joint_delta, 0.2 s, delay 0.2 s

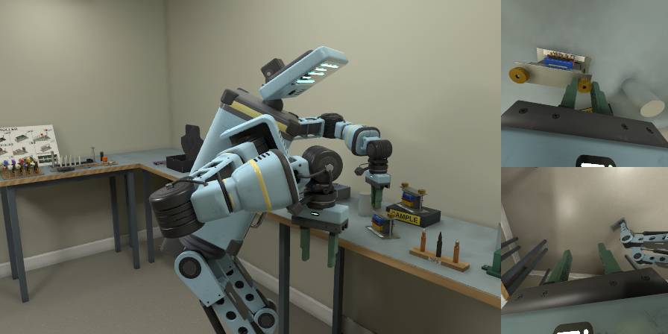R joints -41 61 82 135 91 -107 -45, 228 -503 170, 0 0 -100, -88 47 0, 49. L joints 120 37 -103 103 91 -79 79, 495 162 94, 0 0 -100, -23 97 0, 25. Torso joints 416. Base. Camera 157 -1325 541, -9 97 -20, 100 9 -1

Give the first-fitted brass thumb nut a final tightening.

R500499500500500500499500 L500502501519496499563475 B500500500
